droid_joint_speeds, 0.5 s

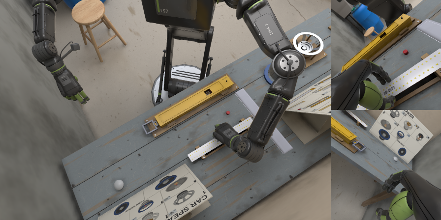R joints 68 78 -73 104 99 -52 -24, 461 -333 156, -1 0 -100, 71 70 0, 42, tips 15 18 124, 23 75 125, 6 75 125, -10 41 66, -21 39 60. L joints 78 40 -102 56 126 -90 -126, 473 292 40, -1 -1 -100, 71 70 -1, 31, tips 15 -23 124, 23 -67 126, 6 -70 125, -10 -40 66, -21 -39 59. Torso joints 458. Base. Camera 743 180 951, -34 -17 -93, -25 96 -8

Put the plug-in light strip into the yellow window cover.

[0.00, 0.00, 0.00, 0.00, 0.00, 0.00, 0.00, 0.56, 0.000, 0.000, 0.000, 0.000, 0.000, 0.000, 0.000, 0.000, 0.000, 0.000, 0.000, 0.000, 0.000, 0.000, 0.000, 0.00, 0.00, 0.00, -0.01, 0.00, 0.00, -0.01, 0.74, 0.000, 0.002, 0.000, 0.000, 0.000, -0.002, 0.000, 0.016, 0.000, 0.000, 0.000, 0.000, 0.000, 0.000, 0.000, 0.000, 0.000, 0.000, 0.000]
